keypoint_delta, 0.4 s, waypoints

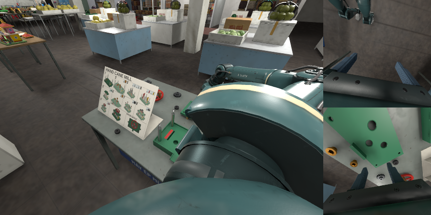R 249 448 601, -20 94 28, -83 -2 -56, 55. L -396 245 -171, 0 100 -1, -59 -1 -81, 110. Base. Head -54 41. Camera 1385, 0 66 75, 100 0 0

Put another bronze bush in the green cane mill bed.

R520478577552504471528504541 L500500500 B500500500 E503500
